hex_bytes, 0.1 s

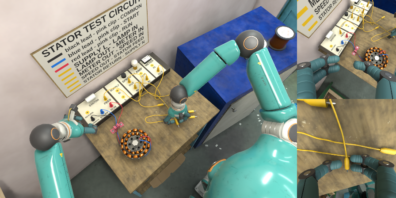R 106 938 366, 3 99 -10, 94 0 34, 17, tips 0 -18 129, 12 16 130, -12 16 130. L -263 726 281, 14 86 50, 94 4 -34, 29, tips 0 24 130, 12 -23 131, -12 -22 131. Base. Camera 942, -3 88 46, 100 3 0

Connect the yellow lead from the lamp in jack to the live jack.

800800800800800800DB3800800800800800800800800800800800800800800800C43800800800800800800800800800800800800
